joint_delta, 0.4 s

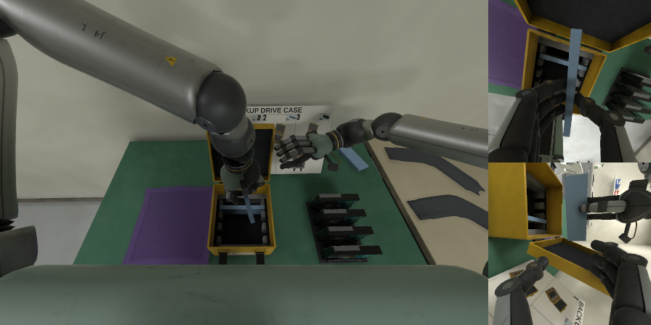R joints 86 63 -109 103 -23 55 45, 456 -126 1048, -24 92 -30, -11 28 95, 67, tips 0 -43 145, 23 41 146, 0 41 147, -23 41 147. L joints 120 14 -107 131 -60 12 -50, 345 -3 1050, 2 -9 -100, 22 -97 9, 8, tips 0 14 144, 23 -12 146, 0 -12 146, -23 -12 146. Torso joints 789. Base. Head 0 55. Camera 128 -2 1505, 57 0 -82, 0 -100 0

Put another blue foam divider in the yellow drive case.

R653351369332335637342499i500500500m500500500r500500500 L487460505506466484817492t500491496i500504498m500505498r500505498 B500500500
